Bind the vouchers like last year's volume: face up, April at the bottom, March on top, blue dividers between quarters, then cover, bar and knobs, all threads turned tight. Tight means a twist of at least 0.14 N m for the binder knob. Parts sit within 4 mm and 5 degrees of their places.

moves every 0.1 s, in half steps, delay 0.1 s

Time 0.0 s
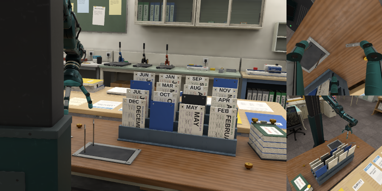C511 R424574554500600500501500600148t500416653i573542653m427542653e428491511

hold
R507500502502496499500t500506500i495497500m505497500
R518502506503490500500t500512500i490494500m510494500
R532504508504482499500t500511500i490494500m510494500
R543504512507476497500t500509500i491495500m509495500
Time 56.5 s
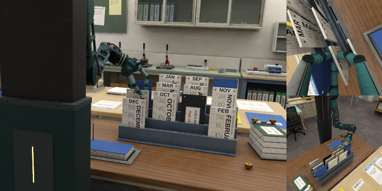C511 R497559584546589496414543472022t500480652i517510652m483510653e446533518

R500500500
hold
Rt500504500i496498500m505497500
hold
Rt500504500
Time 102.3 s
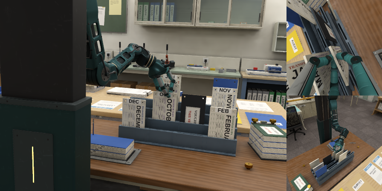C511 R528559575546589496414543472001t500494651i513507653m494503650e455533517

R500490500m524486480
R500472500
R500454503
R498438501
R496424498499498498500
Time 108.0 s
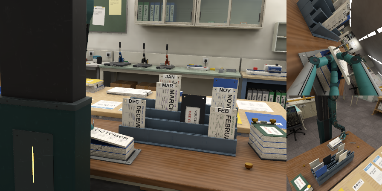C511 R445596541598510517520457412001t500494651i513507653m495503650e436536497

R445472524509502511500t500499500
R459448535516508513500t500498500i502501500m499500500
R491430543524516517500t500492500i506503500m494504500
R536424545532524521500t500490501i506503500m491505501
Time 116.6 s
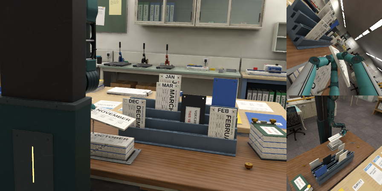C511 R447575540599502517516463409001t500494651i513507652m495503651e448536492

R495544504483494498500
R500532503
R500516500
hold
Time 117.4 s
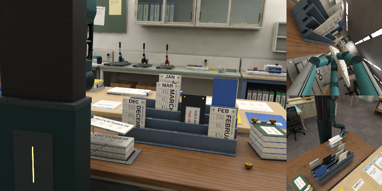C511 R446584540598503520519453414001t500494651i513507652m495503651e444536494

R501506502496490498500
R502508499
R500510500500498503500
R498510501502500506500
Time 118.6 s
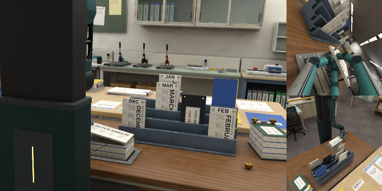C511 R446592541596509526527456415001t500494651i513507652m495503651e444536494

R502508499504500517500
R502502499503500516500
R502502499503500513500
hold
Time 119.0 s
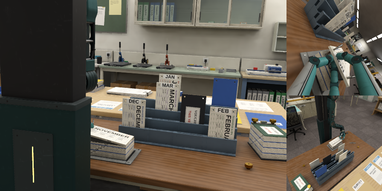C511 R446594540595520526532461414001t500494651i513507652m495503651e447536493

hold
R490500503501500502500i473484480
R475498507503500503500t500513491i479488486m517490486
R456486515505502509500t500498498i493496496m501499496
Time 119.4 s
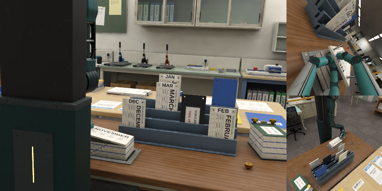C511 R445594540594522526532462413001t500494651i513507652m495503651e448536493

R441472522507504512500t500488501i503502500m490506501
R450456530514512514500t500487502i505503501m489507502
R475448533522520518500m490506503
R505444532528528521500
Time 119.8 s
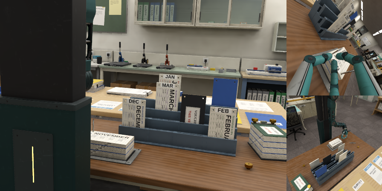C511 R436588545593529522530472409017t500483652i515508652m486508652e443536495

R528442531532532523500i501501500m498501500
R542444530533534522500
R547446529533534519500
R551450528533534519500
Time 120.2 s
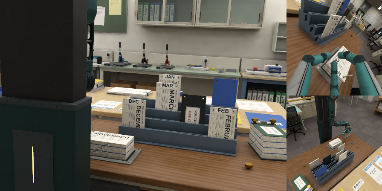C511 R442576552590542507509498400022t500480653i517510652m483510652e444536494

R555452527533534519500
R560452526533534519500
R564454525532534518500
R564456525532534518500
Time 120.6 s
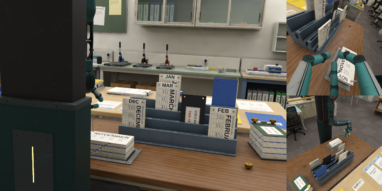C511 R454566557583555496481521404022t500480653i517510652m483510652e445536492

R563458527533534519500
R564458525533536519500
R567460526533536519500
R567466526532534521500
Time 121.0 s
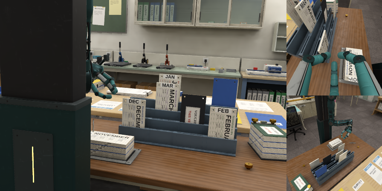C511 R468557562572569490452538421022t500480653i517510652m483510652e443536493

R567470526532534521500
R568476525532536518500
R567484526532536518500
R563498524531532519500
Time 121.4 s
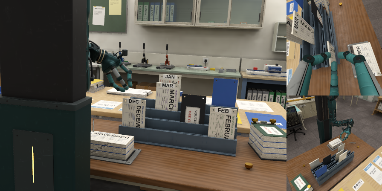C511 R482552567557581490428545447022t500480653i517510652m483510652e442536501

R556516522528528516500
R541540516520522512500
R526558510513514507500
R514556504507506502500
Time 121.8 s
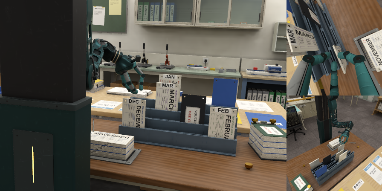C511 R493557571546589495415543470022t500480653i517510652m483510652e444536507

R503546500
R499536498
R497526500
R500514500
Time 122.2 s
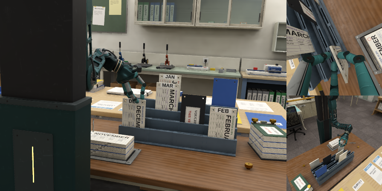C511 R493567571546589496414543472022t500480653i517510652m483510652e444536504

hold
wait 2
Rt500505500i496498500m504498500
hold
Rt500505500i496498500m504498500
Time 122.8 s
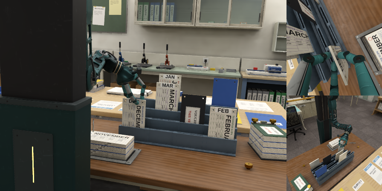C511 R494568571546589496414543472021t500481653i517510652m483510652e444536504

Rt500505500i496498500m504497500
Rt500505500i496498500m504498500
Rt500505500i499500500m504497500
Rt500506500m505497500
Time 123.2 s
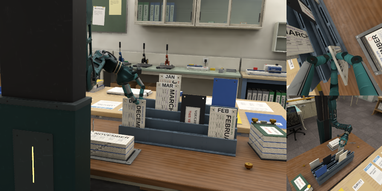C511 R494568571546589496414543472011t500487653i513507653m488507653e444536504

Rt500506499i500500499
Rt500506499m505497499
Rt500505498i493496497m505497497
Rt500512492i481489489m516491489
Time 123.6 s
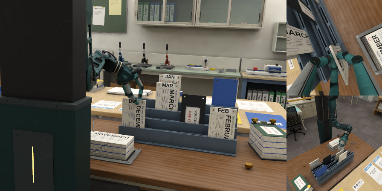C511 R494568571546589496414543472005t500493653i514508653m493504653e444536504

Rt500520487i472484481m525486480
Rt500523484i470483478m527484477
hold
R500490500
R500474500
R498454501
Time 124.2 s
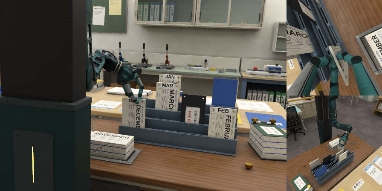C511 R494567571546589496414543472001t500494652i513507652m494503651e444536504

R498438501
R497424500499498498500
R493412495495496497500
R483422488485490491500
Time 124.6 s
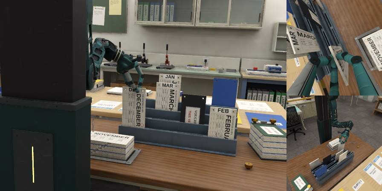C511 R493552571547588496415544471001t500494652i513507652m494503651e444535507

R467448478473482483500
R456478471467476478500t500521486
R451502468463472476500
R451518468463472476500
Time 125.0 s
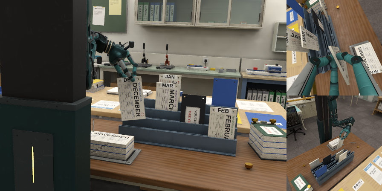C511 R486543566559580487426546450001t500494652i513507652m494503651e443535508

R452526469463472476500
R454532468463474476500
R454536468463474476500
R454538468464472478500
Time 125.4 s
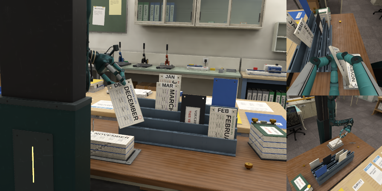C511 R476548559576563481448541425001t500494652i513507652m494503651e442536497

R452538466464472478500
R452540466464474478500
R454542468461474477500
R455544469461474477500
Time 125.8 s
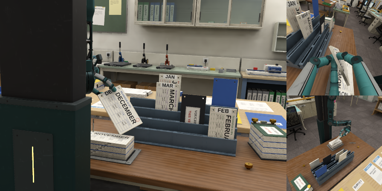C511 R466556552589543484471525408001t500494652i513507652m494503651e445536490

R455544469462474479500
R455544469462474479500
R457544468462474479500
R458544470462474479500
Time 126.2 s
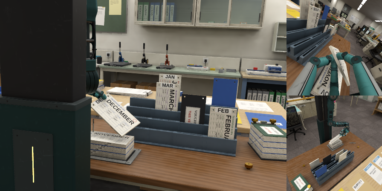C511 R457564546597523495494501400001t500494652i513507652m494503651e448536490

R460544473461474477500
R464542478461476480500
R469542481463478483500
R477538485466482486500
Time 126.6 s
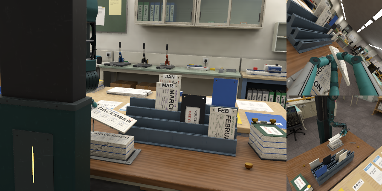C511 R449573541599507510512473404001t500494651i513507652m494503651e448536492

R488536492470486488500
R493534498477490493500
R497536500485494497500
R500530500
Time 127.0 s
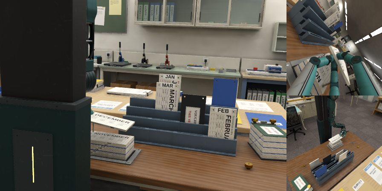C511 R446581540598502520518454413001t500494651i513507652m494503651e445536493

hold
hold
hold
hold
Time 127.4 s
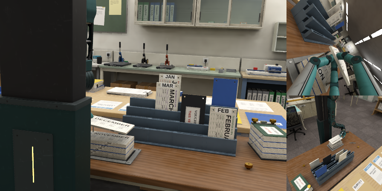C511 R446584540598503520519453414001t500494651i513507652m494503651e444536494

R501502502499500498500
R500504503495500497500
R498506504
R500508503
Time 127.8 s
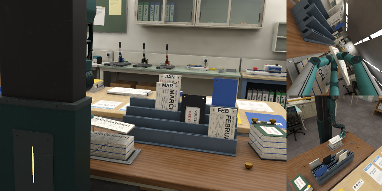C511 R446584540598502520518451415001t500494651i513507652m494503651e443536494

R500510500501498502500
R500510500502498506500
R500506500501500507500
hold
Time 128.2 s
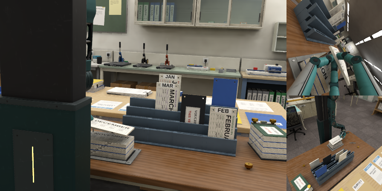C511 R446586541598504521520452415001t500494651i513507652m494503651e443536495

R500500500500500500500
hold
hold
R500512500501500502500
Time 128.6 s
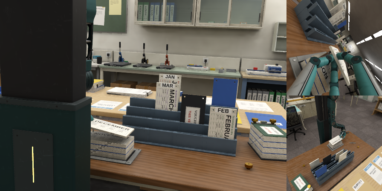C511 R446587541598505521521452414001t500494651i513507652m494503651e443536494

R502524499501500504500
R502528499502500509500
R502524499503500510500
R502512499503500510500
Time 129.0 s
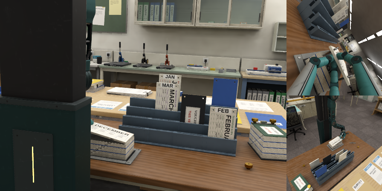C511 R446591541597509521523455414001t500494651i513507652m494503651e442536495

R501504502502500512500
R503502500502500509500m525485479
hold
hold
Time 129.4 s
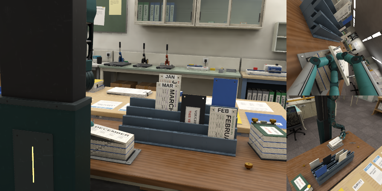C511 R446592541597515521526457413001t500494652i513507652m495503651e444536494

R490502503501500502500t500517490i477487485m520489485
R475498507503500503500t500506497i492495496m507496496
R457486517505502509500t500499500i501500500m499500500
R446470525509504511500t500499500
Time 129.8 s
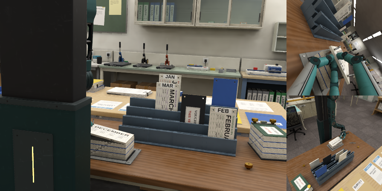C511 R444592541596516521526458413003t500494652i514508653m494504652e443536495

R466450538517510515500t500498499i501501499m499500499
R502436547525518518500t500492500i507504500m494504500
R547430549532524518500t500489500i507504500m491505500
R586430549537528517500i505503501m492505501
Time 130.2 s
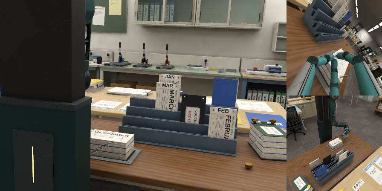C511 R439581550596526514521474406011t500488652i516509652m490506651e441536496

R606434546538528516500i501501501
R613438542537528514500t500498500i498499500
R615442541536528512500
R618446538536526512500
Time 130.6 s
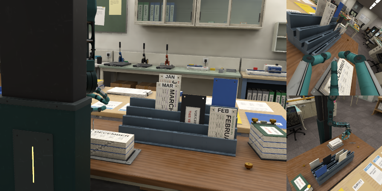C511 R462568559593536501500502400023t500481652i518511653m484509652e447536490

R621450536534526511500
R623452532533526512500
R624452533533526512500
R623452532532524511500
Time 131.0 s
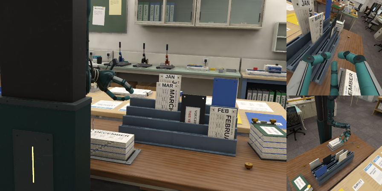C511 R488558566588546492478525406022t500481652i517510652m484509652e444536488

R625452531530524512500
R625454531530524512500
R626454529530524512500
R628454528528524513500
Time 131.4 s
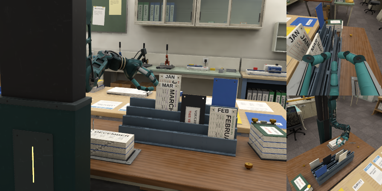C511 R514548572582556487458541419022t500481652i517510652m484509652e444536501

R627454527527522514500
R625452525527522514500
R627452521525520516500
R629452520524520517500
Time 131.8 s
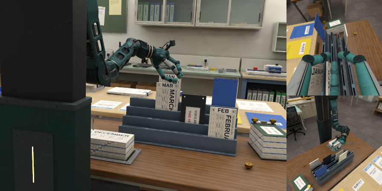C511 R541538578572568485440550437022t500481652i517510652m484509652e456532519

R629454517524518517500
R631456516525518518500
R632462514523516520500
R631468513522514521500
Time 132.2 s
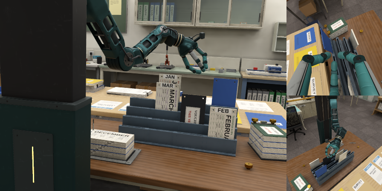C511 R568529581560579488426550455022t500481652i517510652m484509652e476520533

R618488510521514519500
R604508509518512516500
R577532507514508512500
R552550504509504508500
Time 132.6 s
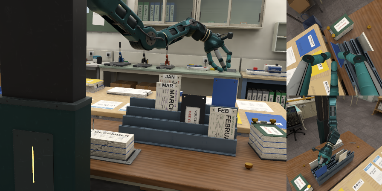C511 R592528583548587494416544469022t500480652i517510652m484509652e497500540

R524556501505502503500
R507550502
R498542501
R497530503
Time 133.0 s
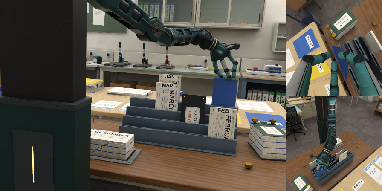C511 R597539583546589496414543472022t500480652i517510652m484509652e503491541

R498518501
hold
R500500500501500502500
hold
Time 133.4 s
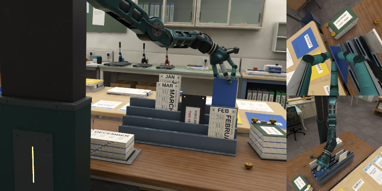C511 R596542583546589496414543472022t500480652i517510652m484509652e503491541

hold
Rt500501500i499499500m501499500
Rt500504500i496498500m504498500
hold
Rt500504500i496498500m504498500
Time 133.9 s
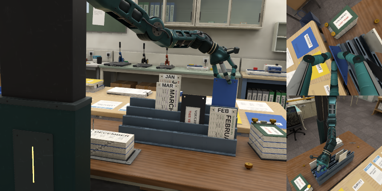C511 R596542584546589496414543472018t500483652i515509652m485508652e503491541

Rt500504500i496498500m504498500
Rt500504500i496498500m504498500
Rt500504500i496498500m504498500
Rt500504500i496497500m504497500
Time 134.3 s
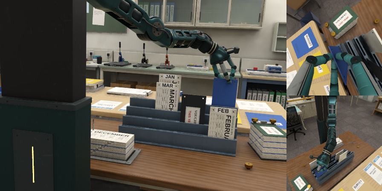C511 R596542584546589496414543472008t500488652i511507653m490506653e503491541

Rt500504500i499500500m505497500
Rt500505500m500500499
Rt500505500m499500499
Rt500502499i495497498m504497498
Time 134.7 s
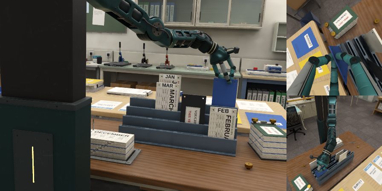C511 R596542584546589496414543472004t500491653i511507653m492505653e503491541

Rt500510494i484491491m516491491
Rt500518488i474485482m526485482
Rt500522485i470483476m529483476
Rm527484477
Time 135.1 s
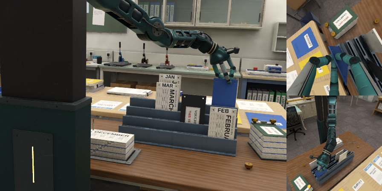C511 R596542583546589496414543472000t500493652i509505653m495503652e503491541

R500498500
R500484500t500520486i472484477
R500466500
R500450500
R500436500
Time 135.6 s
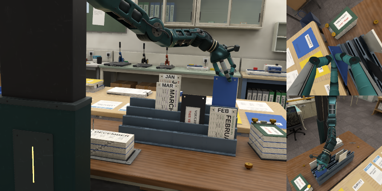C511 R596539583546589496414543472000t500494651i509505652m495503651e503492540

R494418499499500498500
R487408497496500495500i472484478
R464410493492502486500
R436416487485504478500t500520487
